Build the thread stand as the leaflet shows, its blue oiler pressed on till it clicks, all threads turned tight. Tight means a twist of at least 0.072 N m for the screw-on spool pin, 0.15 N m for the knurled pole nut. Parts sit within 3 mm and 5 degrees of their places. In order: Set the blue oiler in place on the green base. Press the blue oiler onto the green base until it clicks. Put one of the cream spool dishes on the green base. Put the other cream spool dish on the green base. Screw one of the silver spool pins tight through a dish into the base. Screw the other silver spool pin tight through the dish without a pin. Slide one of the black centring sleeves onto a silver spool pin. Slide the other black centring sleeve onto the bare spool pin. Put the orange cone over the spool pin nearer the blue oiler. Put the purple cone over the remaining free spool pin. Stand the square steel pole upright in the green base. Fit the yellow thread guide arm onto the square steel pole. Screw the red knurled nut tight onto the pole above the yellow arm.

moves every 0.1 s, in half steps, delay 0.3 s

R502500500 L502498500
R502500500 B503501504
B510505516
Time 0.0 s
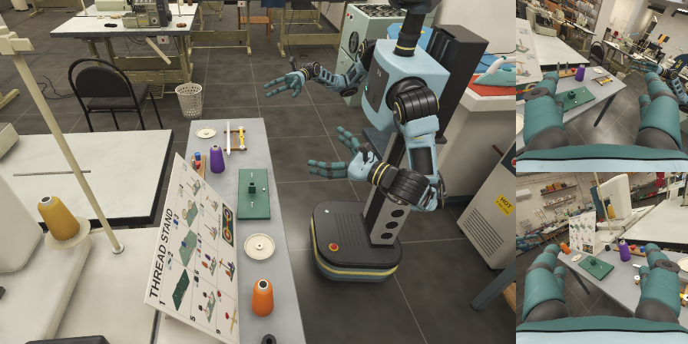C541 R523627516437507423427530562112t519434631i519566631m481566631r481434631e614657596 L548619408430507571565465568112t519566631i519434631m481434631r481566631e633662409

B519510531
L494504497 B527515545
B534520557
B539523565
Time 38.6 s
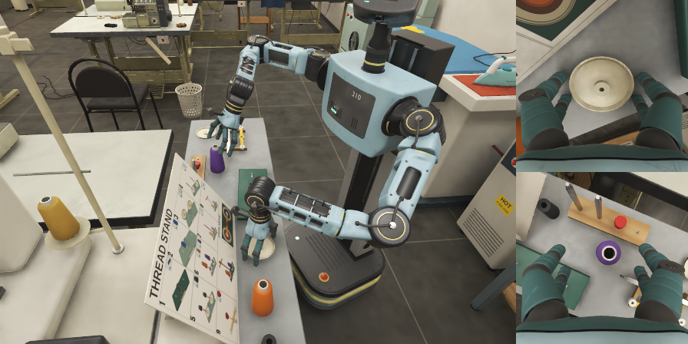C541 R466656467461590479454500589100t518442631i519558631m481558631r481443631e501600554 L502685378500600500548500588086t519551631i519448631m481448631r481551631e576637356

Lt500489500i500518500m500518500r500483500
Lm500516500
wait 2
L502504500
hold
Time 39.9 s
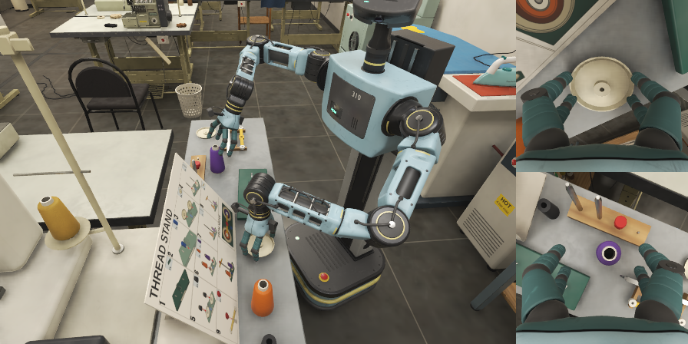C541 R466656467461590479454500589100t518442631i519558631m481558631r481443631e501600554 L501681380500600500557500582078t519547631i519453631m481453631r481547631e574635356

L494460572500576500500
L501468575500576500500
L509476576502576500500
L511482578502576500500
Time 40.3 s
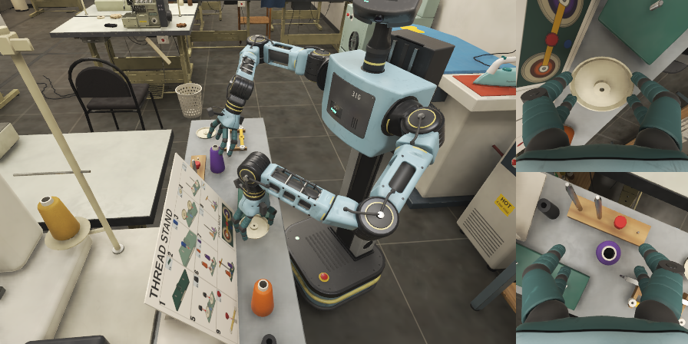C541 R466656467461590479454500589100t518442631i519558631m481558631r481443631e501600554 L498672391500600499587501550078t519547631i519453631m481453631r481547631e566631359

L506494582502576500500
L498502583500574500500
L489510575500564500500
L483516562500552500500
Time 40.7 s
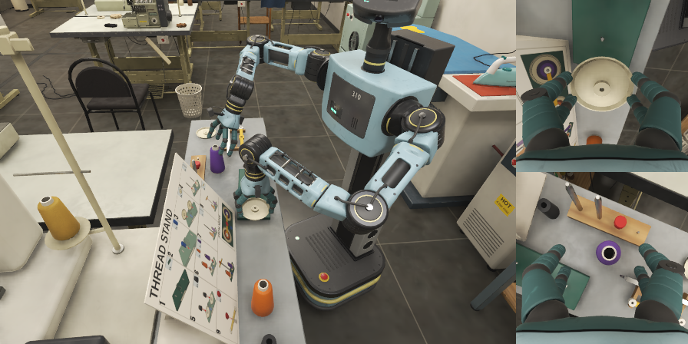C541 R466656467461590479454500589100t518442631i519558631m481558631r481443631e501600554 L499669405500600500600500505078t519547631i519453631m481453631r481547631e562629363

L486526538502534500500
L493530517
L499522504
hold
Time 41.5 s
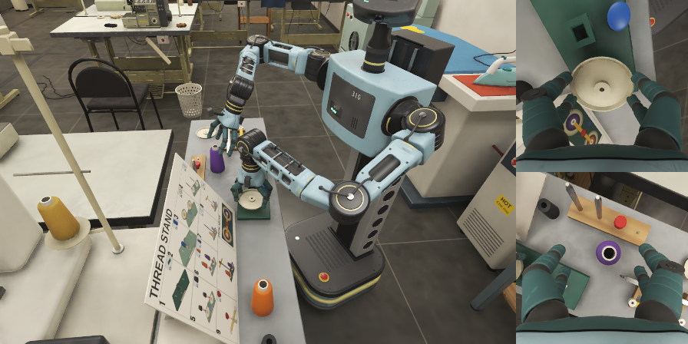C541 R466656467461590479454500589100t518442631i519558631m481558631r481443631e501600554 L496674417500600500595500469078t519547631i519453631m481453631r481547631e556630370

L505506495498500500500
L505510495
L505510497
L502510498
L502510498
L502512498
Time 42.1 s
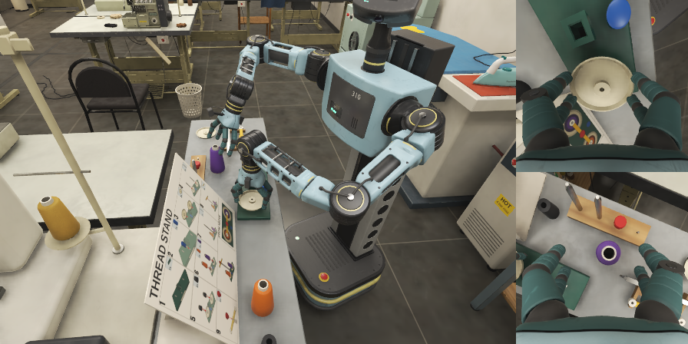C541 R466656467461590479454500589100t518442631i519558631m481558631r481443631e501600554 L496676416500600500595500469078t519547631i519453631m481453631r481547631e557631370

L502512500
L502512500
L502512500
L502512498
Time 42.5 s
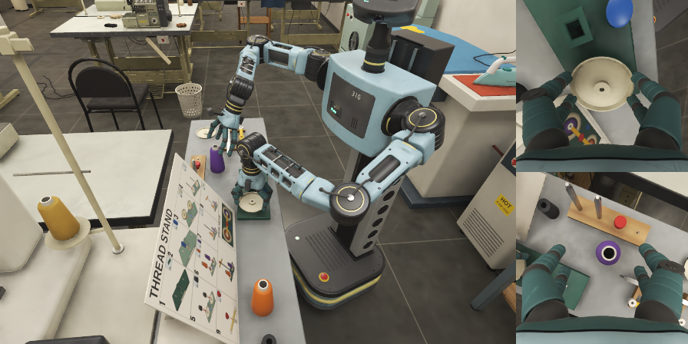C541 R466656467461590479454500589100t518442631i519558631m481558631r481443631e501600554 L496678416500600500595500469078t519547631i519453631m481453631r481547631e557632370

L502512498
L502510498
hold
hold
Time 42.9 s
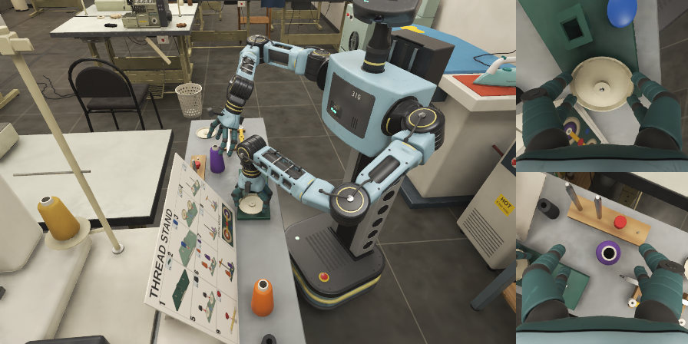C541 R466656467461590479454500589100t518442631i519558631m481558631r481443631e501600554 L496680416500600500595500469078t519547631i519453631m481453631r481547631e557633371

hold
Lt500495500i500508500m500508500r500492500
Lt500501500i500501500m500501500r500501500
Lt500502500i500498500m500498500r500502500
Lt500504500i500496500m500496500r500504500
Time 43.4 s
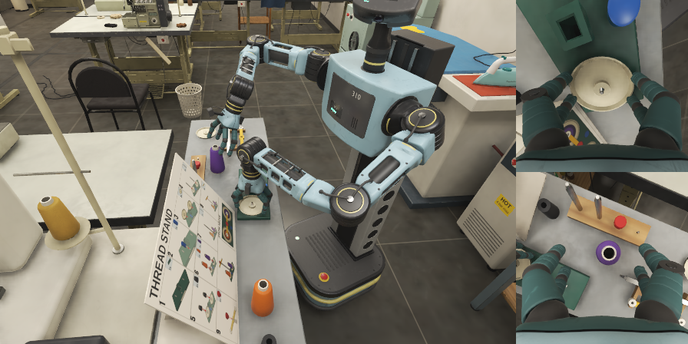C541 R466656467461590479454500589100t518442631i519558631m481558631r481443631e501600554 L496681416500600500595500469081t519548631i519451631m481452631r481548631e557633371

Lt500510500i500490500m500489500r500510500
Lt500511500i500489500m500489500r500511500
Lt500507500i500492500m500493500r500508500
Lt500502500i500497500r500503500
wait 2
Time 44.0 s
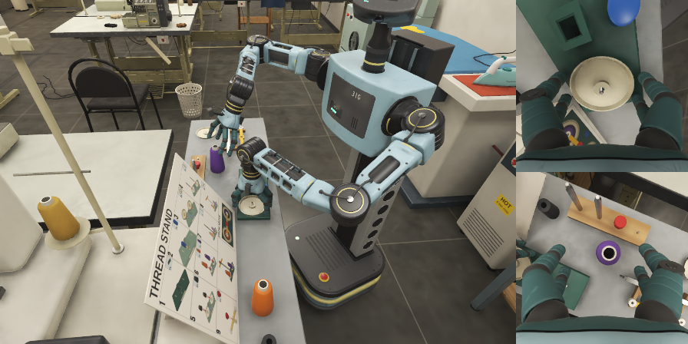C541 R466656467461590479454500589100t518442631i519558631m481558631r481443631e501600554 L496681416500600500595500469101t519559631i519441631m481442631r481558631e557633371

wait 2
R499482508 L506478499502498500500t500488500i500512500m500511500r500489500
R495464521 L511454495504492503500e502484484
R488454555 L525426483509472507500t500489500i500511500m500511500r500489500e520482462
R481456590 L537410467516448514500t500489500i500511500m500511500r500490500
R473462619503506496500 L545406440519428521500t500489500i500511500m500511500r500489500
R467470633506512489500 L541410415523416525500t500489500i500511500m500511500r500489500
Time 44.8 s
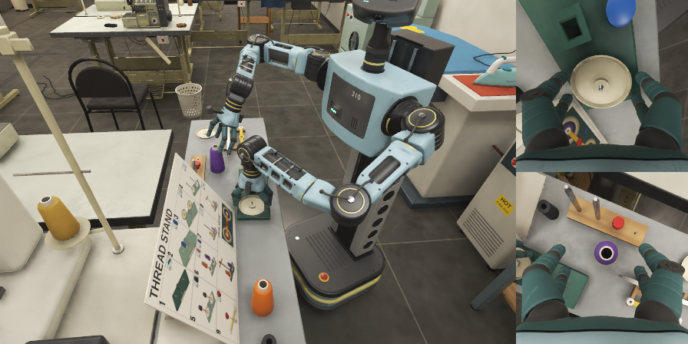C541 R465653470461590479454500589100t518442631i519558631m481558631r481443631e504599557 L497677416499600501596501472082t519548631i519450631m481450631r481550632e559631368

R459476633512532469500 L521426394520410529500t500490500i500511500m500511500r500489500
R453482631517552452500 L497444382516406533500t500495500i500505500m500504500r500491500
R449490630519562438500 L466464384509408534500t500496500i500505500m500505500r500495500
R447500630515562438500e466486469 L444476395505414533500r500498499
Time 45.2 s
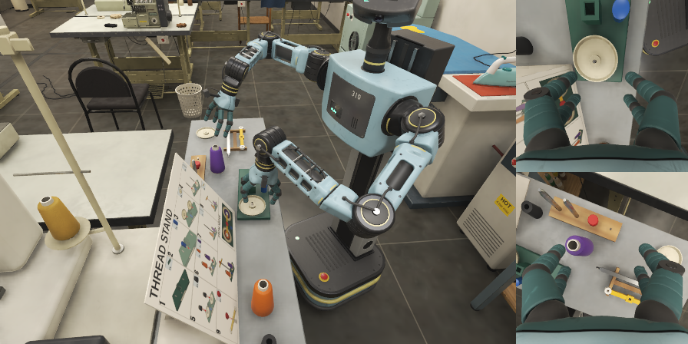C541 R459646493466593484461501592100t518442631i519558631m481558631r481443631e515600568 L503659403480598510596517522055t519535631i519463631m481463632r481537632e573630355

R446524626511544455500e477492478 L437488418502428529500t500494499i500508499m500509499r500493499
R449552616 L442496443499446522500t500498499i500503499m500503499r500496499
R456586595 L462506466498464516500t500501500i500501500m500501500r500499500
R463610572502502500500 L482514481496476512500m500498500
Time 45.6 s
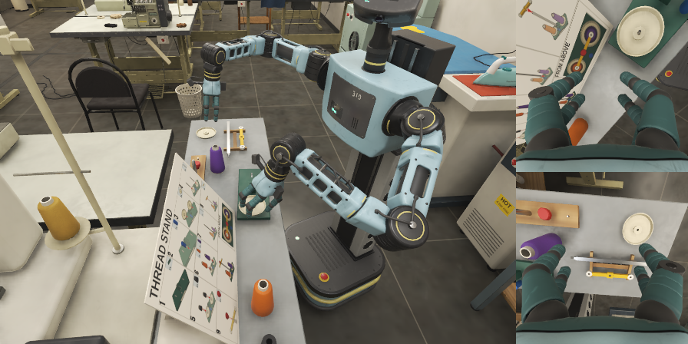C541 R451646514494600498492502600100t518442631i519558631m481558631r481443631e511598565 L496654386461592500571530564048t519531631i519467631m481467632r481533631e580630350

R473616551 L497514490
R479608533
R489586519 Lr500501500
R497560510
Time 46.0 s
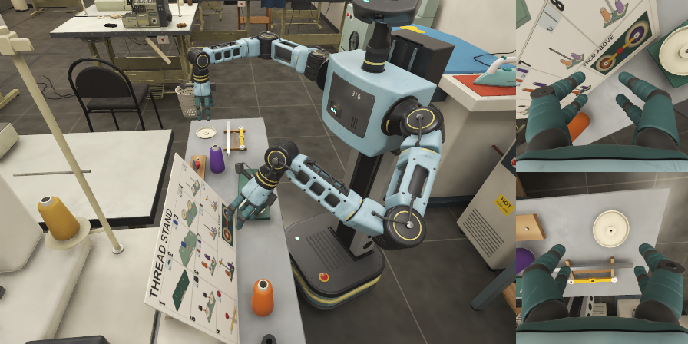C541 R443661530501600499498501600100t518442631i519558631m481558631r481443631e511601565 L490655380454588490552536577045t519531631i519469631m481470631r481530631e580631351

R502534502
hold
hold
hold
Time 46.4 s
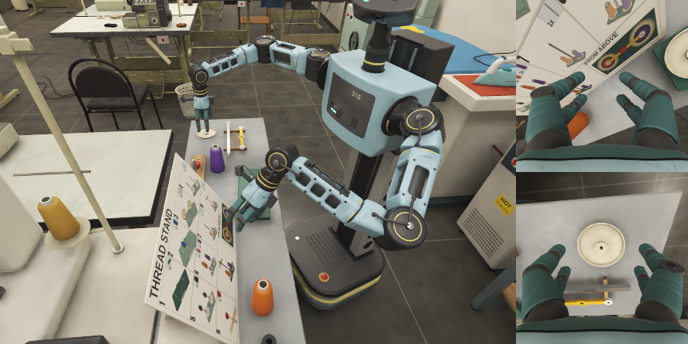C541 R441675533500600500498500600100t518442631i519558631m481558631r481443631e510604564 L490656379454588489551537578046t519531631i519469631m481469631r481531631e580632351

hold
hold
hold
R503496496
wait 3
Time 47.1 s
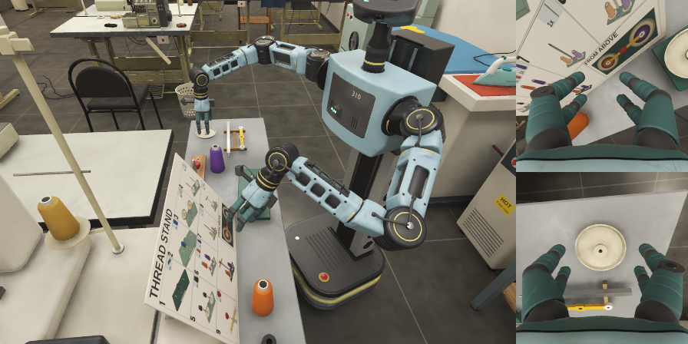C541 R441676533500600500498500600100t518442631i519558631m481558631r481443631e510604564 L490656379454588489551537578046t519531631i519469631m481469631r481531631e580632351

hold
R502518498
R502538498
R502550498
R502548498
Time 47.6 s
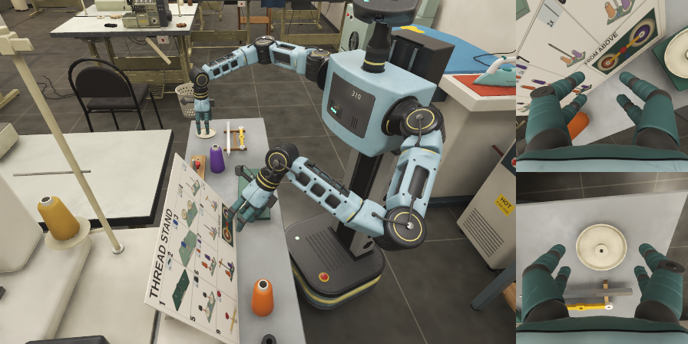C541 R441676533500600500498500600100t518442631i519558631m481558631r481443631e509604563 L490656379454588489551537578046t519531631i519469631m481469631r481531631e580632351

R502530500
R504514501
hold
hold
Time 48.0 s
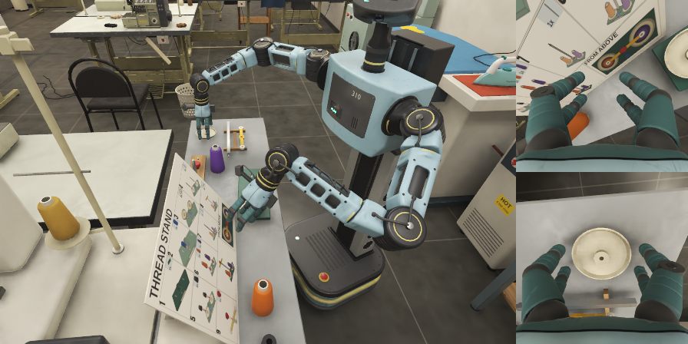C541 R441685533500600500498500600100t518442631i519558631m481558631r481443631e508606562 L490656379454588489551537578046t519531631i519469631m481469631r481531631e580632351

hold
Rt500505500i500494500m500494500r500505500
Rt500511500i500488500m500488500r500511500
Rt500511500i500488500r500511500
Rt500510500i500489500m500488500r500511500
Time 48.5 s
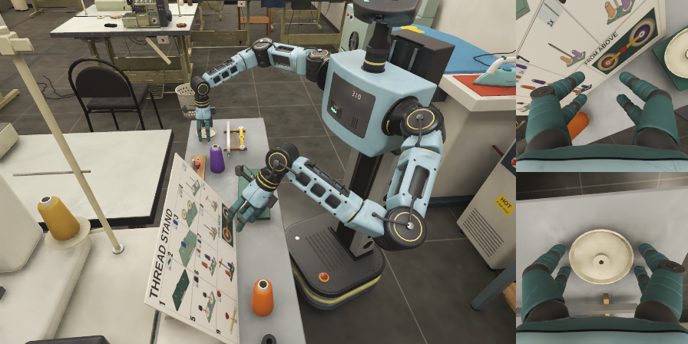C541 R441685533500600500498500600100t518442631i519558631m481558631r481442631e508606562 L490656379454588489551537578046t519531631i519469631m481469631r481531631e580632351

Rt500503500i500494500m500494500r500505500
Rt500506501i500488501m500489501r500510501
Rt500510501i500483501m500485501r500516501
Rt500510500
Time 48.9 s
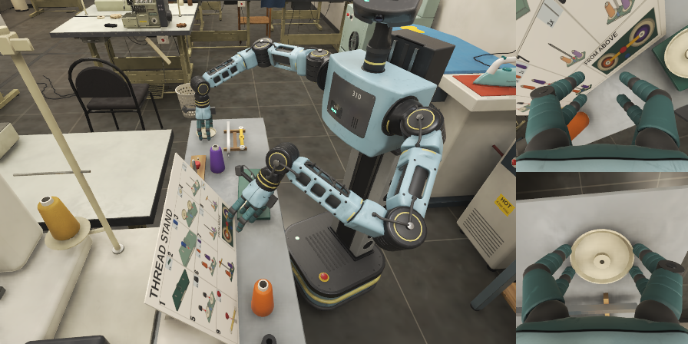C541 R441685533500600500498500600080t518453631i519549631m481548631r481452631e508606562 L490656379454588489551537578046t519531631i519469631m481469631r481531631e580632351

Ri500484500r500515500
hold
Rt500508500
hold
hold
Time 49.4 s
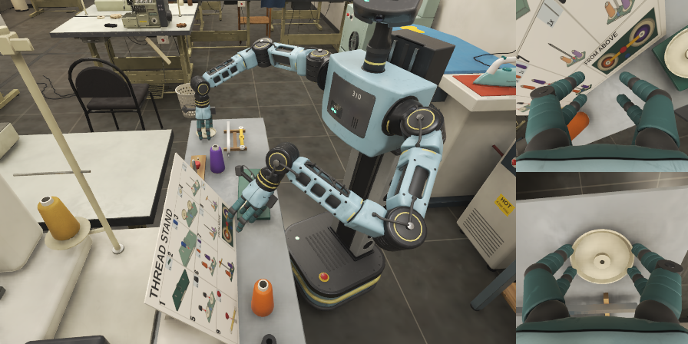C541 R441685533500600500498500600078t518454631i519548631m481547631r481453631e508606562 L490656379454588489551537578046t519531631i519469631m481469631r481531631e580632351

R505476497500496500500
R513452492500488500500
R538428475500474500500
R569422455500460500500
R593432431500448500500
R608448412500442498500
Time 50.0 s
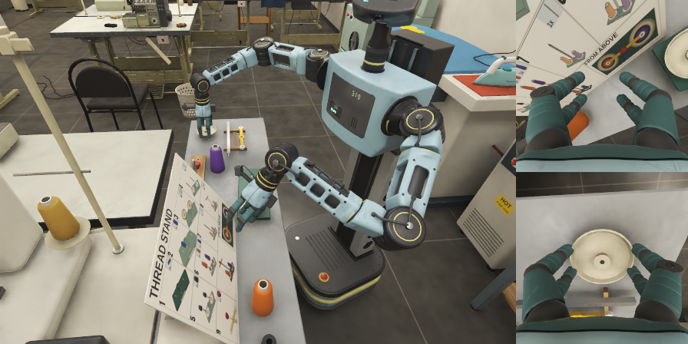C541 R443679531500600500491500600078t518454631i519548631m481547631r481453631e510605564 L489656379454588489551537578046t519531631i519469631m481469631r481531631e580632351

R612466399500438498500
R610478393500434498500
R605484386500432498500e480492485 Le500502500
R602488381498430498500
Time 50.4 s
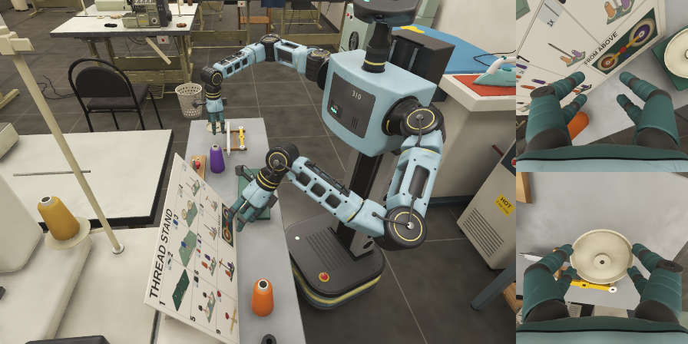C541 R460669517499600501459499591078t518454631i519548631m481547631r481453631e516603569 L490656379454588489551537578046t519531631i519469631m481469631r481531631e580632351

R597492376498430498500
R591496372498430498500
R584500367500430498500
R576502363500432498500e420492394
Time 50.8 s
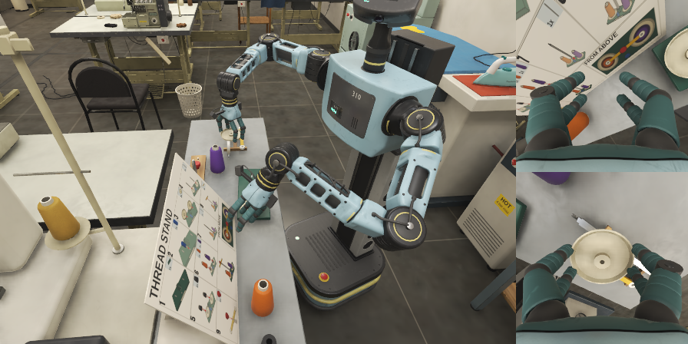C541 R477667497499600501426499567077t518454631i519548631m481547631r481453631e511602565 L490656379454588489551537578046t519531631i519469631m481469631r481531631e580632351

R567506358498436498500e422494380
R557508359498442498500e432494371
R540516374498450500500e448504373
R525524398498460500500e464508396
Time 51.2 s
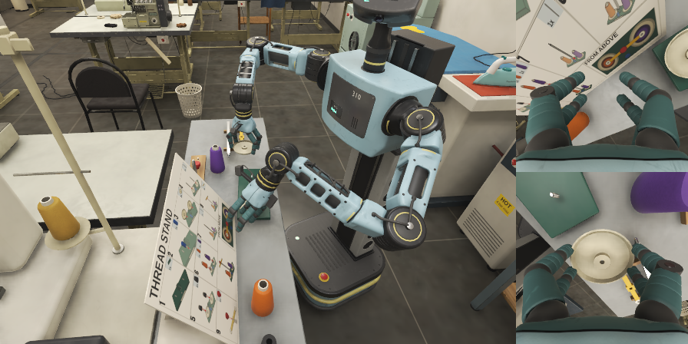C541 R490667474500600501405499532077t518454631i519548631m481547631r481453631e498601548 L490656379454588489551537578046t519531631i519469631m481469631r481531631e580631351

R513532435496476499500
R507534469496488499500
R503526490
hold
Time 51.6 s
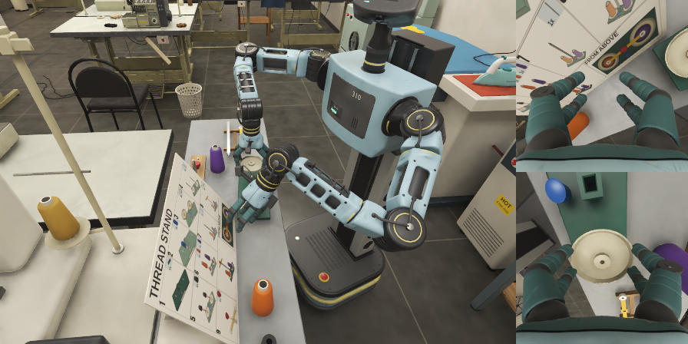C541 R495671455500600501400500507077t518454631i519548631m481547631r481453631e490602529 L490656379454588489551537578046t519531631i519469631m481469631r481531631e580632351

R502504500
hold
hold
hold
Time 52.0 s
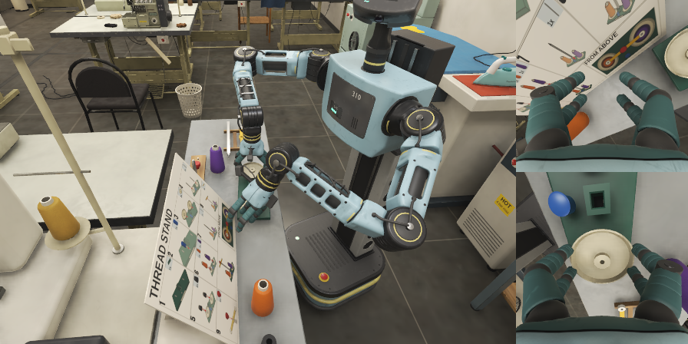C541 R496675454500600500400500505077t518454631i519548631m481547631r481453631e490603528 L490656379454588489551537578046t519531631i519469631m481469631r481531631e580632351

hold
R500500502
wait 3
R502500502
R502502502
R499506504
R500510502
R500512502500500502500
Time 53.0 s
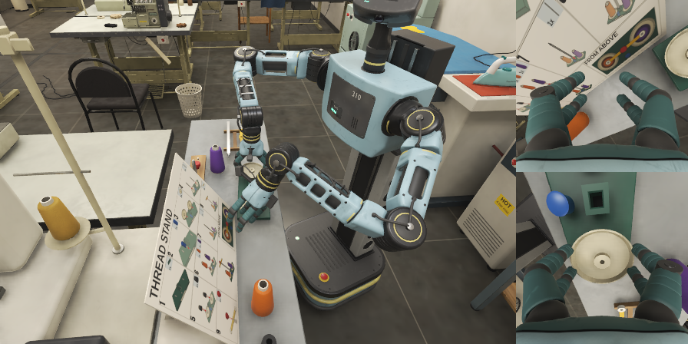C541 R495675454500600500400500505077t518454631i519548631m481547631r481453631e490604529 L490656379454588489551537578046t519531631i519469631m481469631r481531631e580632351

R502512500
R502510500
R502510500
R502510502
